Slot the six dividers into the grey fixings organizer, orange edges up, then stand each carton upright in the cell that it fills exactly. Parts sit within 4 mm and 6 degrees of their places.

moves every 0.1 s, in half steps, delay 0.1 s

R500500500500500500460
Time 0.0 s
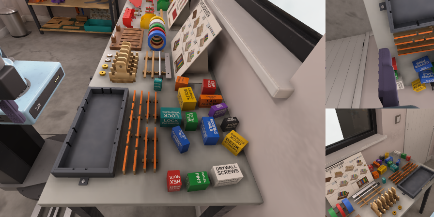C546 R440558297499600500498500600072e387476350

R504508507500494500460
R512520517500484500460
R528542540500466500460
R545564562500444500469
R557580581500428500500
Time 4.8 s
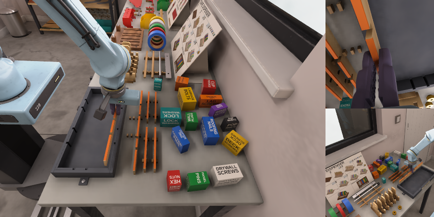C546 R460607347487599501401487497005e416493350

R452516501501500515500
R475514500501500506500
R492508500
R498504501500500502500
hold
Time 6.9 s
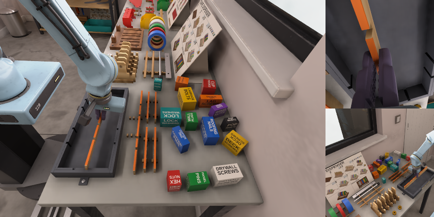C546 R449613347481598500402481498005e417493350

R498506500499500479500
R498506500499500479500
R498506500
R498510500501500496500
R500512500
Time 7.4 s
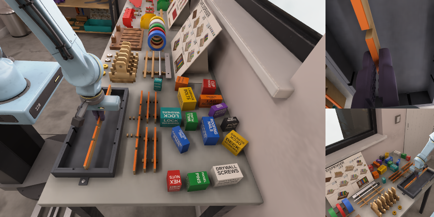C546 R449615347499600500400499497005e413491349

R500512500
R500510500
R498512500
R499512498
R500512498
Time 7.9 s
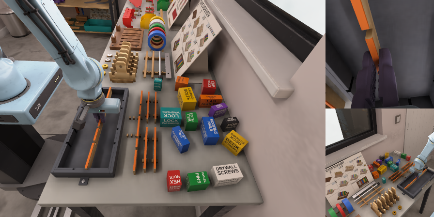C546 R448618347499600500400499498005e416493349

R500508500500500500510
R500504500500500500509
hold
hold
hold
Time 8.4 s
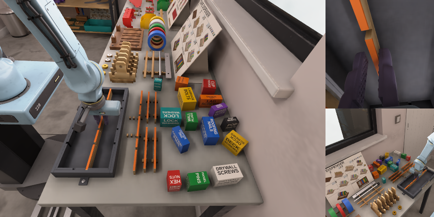C546 R448620347499600500400499497015e417494348

hold
R496482499
R494466501
R498464500
R510468500
R533462500
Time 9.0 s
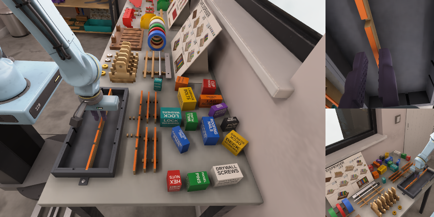C546 R448614347499600500400499497015e413490349

R556458499
R584472502
R600492502e546532507
R602504502
R592510502
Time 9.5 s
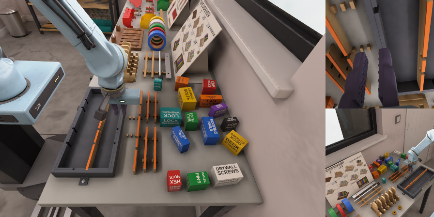C546 R468607347499600500400499498015e416492350

R566516499
R539516499
R516510500
hold
hold
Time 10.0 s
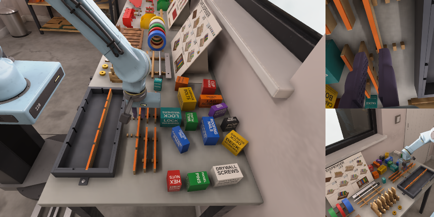C546 R481611348499600500400499497015e425501350

hold
R500506500
R500514500499498498500
R500524498
R498532500
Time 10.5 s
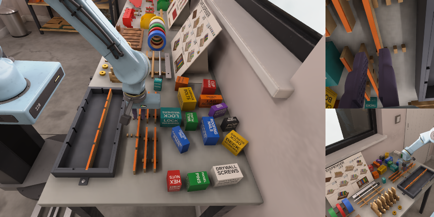C546 R481613348500600500400500497015e426501350

R500538500
R500536500
R500528500
R500516500500500500485
R500508500
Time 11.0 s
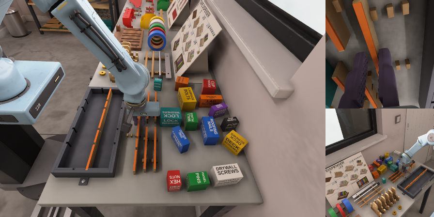C546 R481621348500600500400500497015e430506349

hold
hold
hold
R498492500
R498478500
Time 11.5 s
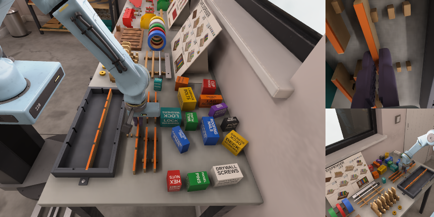C546 R481622348500600500400500497005e430507349

R498452500
R498430500
R500414500
R500410500500502500500
R496418501500512500500
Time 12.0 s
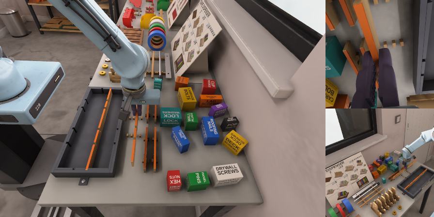C546 R481605347500600500400500497005e423499350

R490436500500526498500
R484464500501544496500
R475484500501560496500
R471496499499570496500
R469500499497574495500
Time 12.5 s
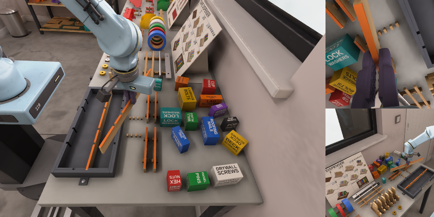C546 R476593347503600499407503536005e414489355

R467500498497578495500
R466500498497580495500
R466500498495578497500
R467500498494578499500
R467500498494576499500
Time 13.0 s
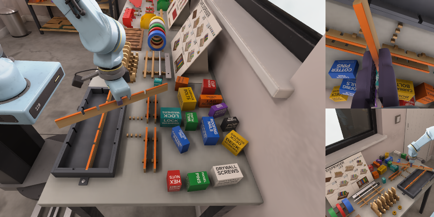C546 R467593347504600492456509590005e410484365

R467500498494578499500
R466500498494578501500
R466500498495576503500
R465500500495578503500
R463500499495580503500
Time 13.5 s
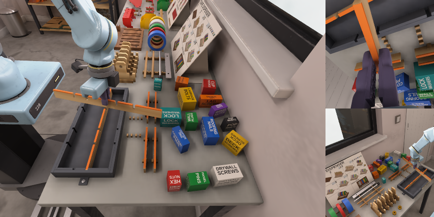C546 R458593346496599486528515595005e409483375

R463502499495578505500e508506537
R465500500495576505500
R467500502497576505500
R465500500497576505500
R467502500499572506500
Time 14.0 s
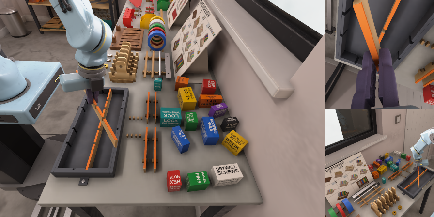C546 R448593346482598489585521549005e410484384

R470508503499566506500
R477530501499552504500
R485554501501534504500
R492568500501516502500
R498568500
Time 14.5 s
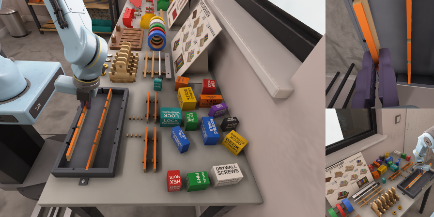C546 R442601346475597499597525503005e416489385

R500548500
R500526500
R500510500
hold
R500500500
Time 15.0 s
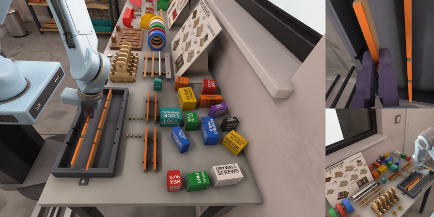C546 R442611346475597499597525503005e424495383

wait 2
R500498500500502500500
R500498500498502500500
R500502500
R500508500
R500512500
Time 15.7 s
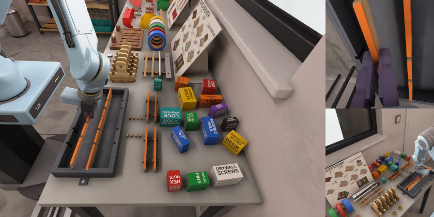C546 R441611346475597498597525502005e424495384

R500512500
R500508502
hold
R501502504500500500500
R501502504
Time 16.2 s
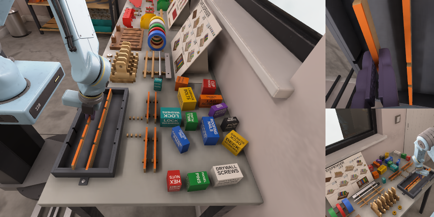C546 R442613346475597499597525502005e425496383

R501500502500500498500
R502500500501500496500
R502502499500500492500
R500502498499500485500
R499502498498500481500
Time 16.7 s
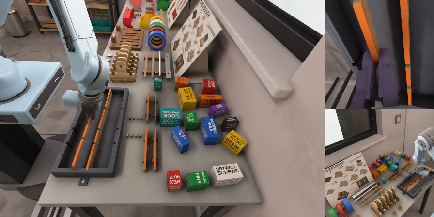C546 R442613347478598500598522502005e424496382

R499504498499500479500
R497506497499500479500
R496506499501500480500
R498506500501500488500
R498508500
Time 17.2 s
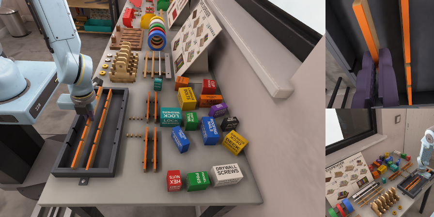C546 R441615346497600500600503502005e419490373

R500512502
R500512500
R500510500
R500510502
R500510502
